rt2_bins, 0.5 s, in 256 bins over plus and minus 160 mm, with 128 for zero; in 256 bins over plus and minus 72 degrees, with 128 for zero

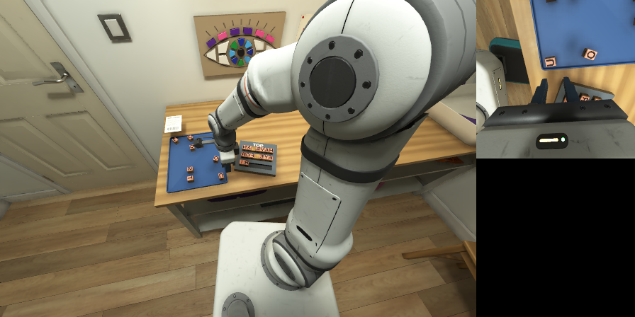R 360 208 80, 1 0 -100, 97 24 1, 32. Camera -3 153 620, 59 2 -80, 3 -100 0

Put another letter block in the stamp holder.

0 116 148 116 128 128 136 181
